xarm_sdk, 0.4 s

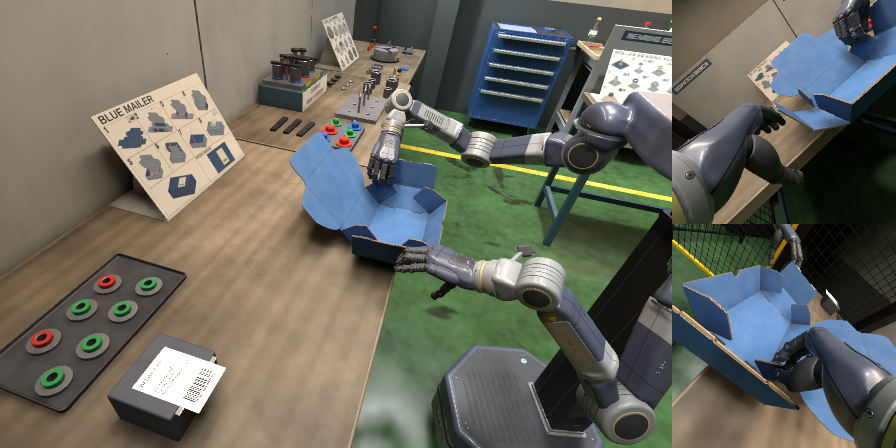R 569 -278 927, 7 12 -99, 17 98 13, 0, tips 18 40 124, 28 51 125, 5 52 124, -12 52 122, -28 51 109. L 513 107 929, 39 -26 -88, -74 48 -47, 80, tips 15 1 124, 21 -94 125, 4 -94 125, -13 -95 121, -28 -96 107. Base. Camera 706 672 1481, -1 -80 -61, -100 -5 8
right.set_servo_cartesian([568.8, -278.0, 927.4, 172.4, 2.6, 170.0])
right.set_gripper_position(0)
right.move_thumb(18.1, 39.5, 124.1)
right.move_index(28.1, 51.1, 124.9)
right.move_middle(4.9, 52.3, 124.0)
right.move_ring(-12.3, 52.0, 122.0)
right.move_little(-27.8, 50.8, 108.7)
left.set_servo_cartesian([513.5, 107.3, 929.1, -152.1, -0.3, -123.2])
left.set_gripper_position(709)
left.move_thumb(15.1, 0.9, 124.4)
left.move_index(21.1, -94.2, 125.0)
left.move_middle(4.1, -94.0, 125.4)
left.move_ring(-12.7, -95.2, 121.2)
left.move_little(-27.7, -95.7, 106.7)
base.move(0.0, 0.0, 0.0)

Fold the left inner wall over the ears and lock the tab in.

right.set_servo_cartesian([555.8, -273.1, 922.2, 172.0, 3.6, 168.9])
right.set_gripper_position(1)
right.move_thumb(18.9, 69.3, 109.6)
right.move_index(19.5, 35.7, 117.2)
right.move_middle(4.9, 47.3, 121.8)
right.move_ring(-11.4, 45.8, 119.4)
left.set_servo_cartesian([513.4, 107.5, 929.2, -152.1, -0.3, -123.2])
left.set_gripper_position(708)
left.move_thumb(15.4, 0.1, 124.2)
left.move_index(20.5, -93.4, 125.9)
left.move_middle(4.1, -94.2, 125.4)
left.move_little(-27.8, -95.4, 106.9)
